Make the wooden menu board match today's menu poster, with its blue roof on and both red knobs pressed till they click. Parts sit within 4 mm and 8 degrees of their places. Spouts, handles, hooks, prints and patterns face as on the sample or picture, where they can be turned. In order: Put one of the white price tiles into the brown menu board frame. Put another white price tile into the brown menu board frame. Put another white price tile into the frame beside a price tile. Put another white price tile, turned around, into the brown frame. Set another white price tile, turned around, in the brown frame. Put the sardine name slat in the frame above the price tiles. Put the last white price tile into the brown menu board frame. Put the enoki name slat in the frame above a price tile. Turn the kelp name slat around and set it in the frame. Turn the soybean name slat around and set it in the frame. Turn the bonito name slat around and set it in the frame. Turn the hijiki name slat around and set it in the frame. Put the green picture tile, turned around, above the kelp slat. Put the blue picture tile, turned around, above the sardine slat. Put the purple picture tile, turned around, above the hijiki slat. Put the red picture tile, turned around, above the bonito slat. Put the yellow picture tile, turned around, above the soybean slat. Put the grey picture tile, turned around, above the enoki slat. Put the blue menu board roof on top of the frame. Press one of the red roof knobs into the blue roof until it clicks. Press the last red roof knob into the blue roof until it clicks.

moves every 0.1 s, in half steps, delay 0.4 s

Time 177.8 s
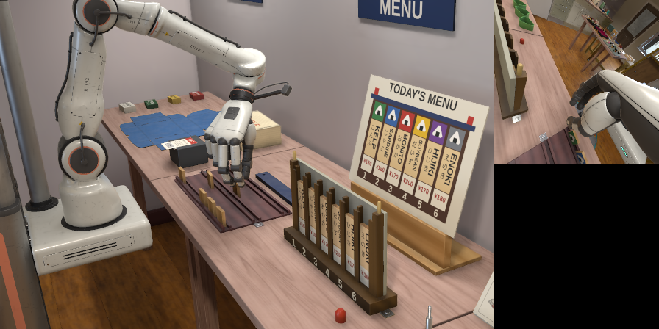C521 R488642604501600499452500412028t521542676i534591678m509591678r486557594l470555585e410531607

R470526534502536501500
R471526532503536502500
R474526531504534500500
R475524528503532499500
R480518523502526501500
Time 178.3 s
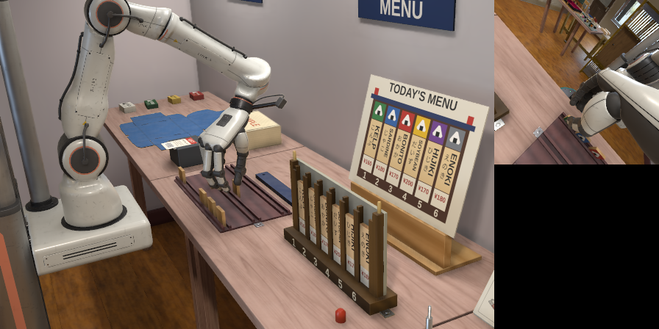C521 R480650613501600499425500434028t521542676i534591678m509591678r486557594l470555585e416533610

R486514517502518501500
R492506507502510501500
hold
R498498499
hold
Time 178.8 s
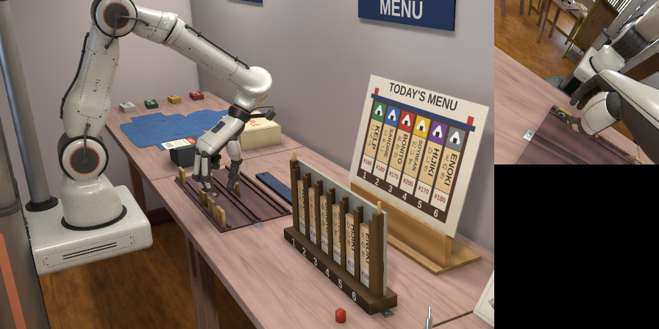C521 R474656621501600499409500458028t521542676i534591678m509591678r486557594l470555585e420535611

hold
hold
R499500497
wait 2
R499502497
R495516488
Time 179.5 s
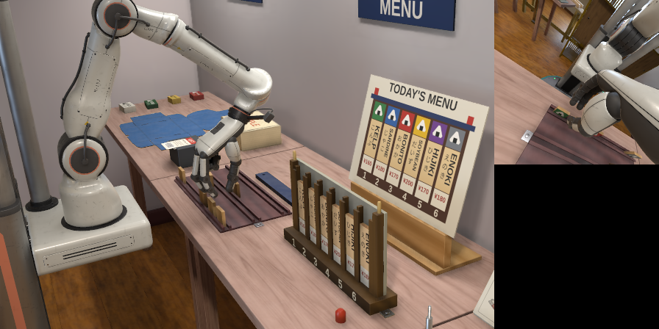C521 R473657621501600499408500460028t521542676i534591678m509591678r486557594l470555585e420535611

R491534479t501504499i499498499m500498499r500500499l500500499
R491542479503498499500t500501500i500498500m500498500r500499500l500501500
R493542484t500502500i500499500m500499500r500500499
R496540491t501506499i500498500m500498500r500501497l500500498
R497536496t500500501i500499500m500499500r500500501l500499500
